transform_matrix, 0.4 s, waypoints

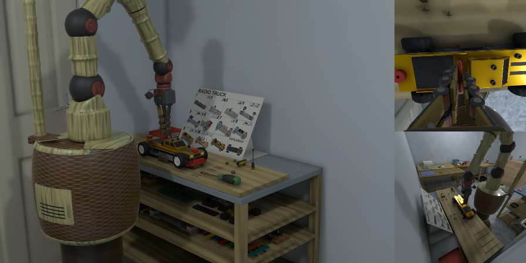R 426 -89 139, -2 -4 -100, -34 -94 4, 6. Camera -1469 -1260 697, 85 46 -25, 47 -88 -1
matrix: 0.940 -0.340 -0.016 0.426 -0.341 -0.939 -0.037 -0.089 -0.002 0.040 -0.999 0.139; gripper: 0.006

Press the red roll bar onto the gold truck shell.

matrix: 0.940 -0.340 -0.016 0.423 -0.341 -0.939 -0.039 -0.089 -0.002 0.042 -0.999 0.138; gripper: 0.000
